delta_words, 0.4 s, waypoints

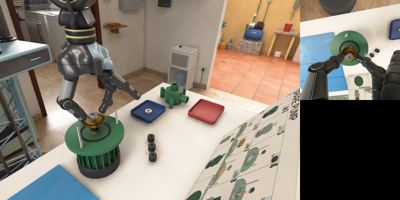R -141 273 406, 0 100 1, 74 -1 67, 34, tips 0 -30 176, 30 123 158, 0 27 178, -30 123 159. Base. Camera 467, 2 51 86, 100 -3 0

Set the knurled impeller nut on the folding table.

R near 1 cw 44 open 1t500500500i500502499m500500500r500501499 B500500500
